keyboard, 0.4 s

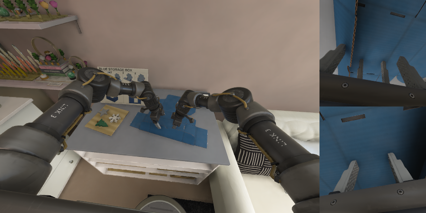R 103 677 481, -20 98 6, -26 0 -97, 58. L 11 624 484, 30 95 5, 28 -14 95, 101. Base. Head 6 45. Camera 693, 0 71 70, 100 0 0

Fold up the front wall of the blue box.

R> z2 L> a3 r1 s3 j1 x1
